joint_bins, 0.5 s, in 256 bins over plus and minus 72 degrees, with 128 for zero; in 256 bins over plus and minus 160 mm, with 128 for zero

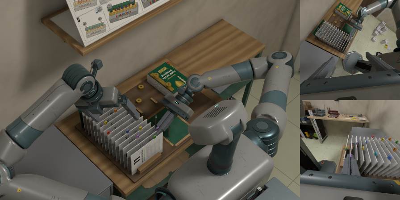R joints 78 65 -99 122 -48 37 -68, 448 -132 114, -9 86 -50, 100 6 -7, 3. L joints 108 42 -65 121 126 -86 41, 415 85 418, -4 -45 -89, -74 -59 33, 128. Torso joints 731. Base. Camera -319 631 1512, 49 -46 -74, -65 -76 5

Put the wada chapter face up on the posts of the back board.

132 130 129 132 127 128 132 0 128 128 128 128 128 128 128 255 128 128 128 128
